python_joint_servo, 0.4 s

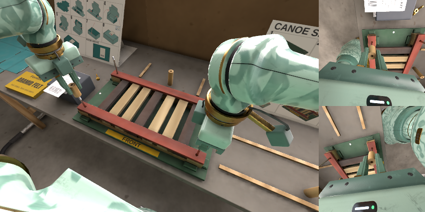R joints 97 13 -81 119 133 -122 58, 347 -2 967, 0 1 -100, -100 1 0, 20. L joints 67 93 -51 128 133 -114 -31, 348 410 969, -1 0 -100, 97 -25 -1, 20. Torso joints 268. Base. Head 25 52. Camera 164 32 1295, 56 26 -79, 42 -91 0
right.servo_j([1.692, 0.233, -1.416, 2.084, 2.315, -2.127, 1.017])
right.gripper.move(0.020)
left.servo_j([1.164, 1.631, -0.886, 2.241, 2.322, -1.998, -0.540])
left.gripper.move(0.020)
torso.move(0.268)
base.move(0.000, 0.000, 0.000)
head.move(0.436, 0.908)

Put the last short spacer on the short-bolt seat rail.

right.servo_j([1.684, 0.228, -1.422, 2.084, 2.303, -2.124, 1.019])
right.gripper.move(0.000)
left.servo_j([1.158, 1.635, -0.895, 2.248, 2.305, -1.978, -0.548])
left.gripper.move(0.000)
